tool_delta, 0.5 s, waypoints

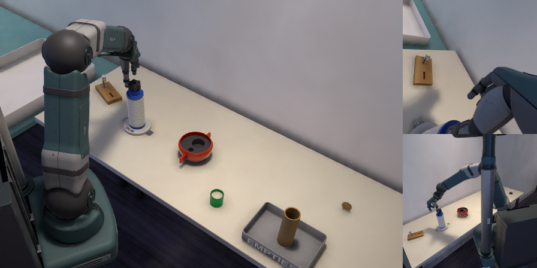R -204 858 1227, 0 100 -1, 17 1 99, 40, tips 19 7 125, 15 80 126, 6 43 74. Base. Camera 1050, 3 67 74, 100 -4 0

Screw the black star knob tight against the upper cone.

R501497501500500499477t495523497i500500500m500500500
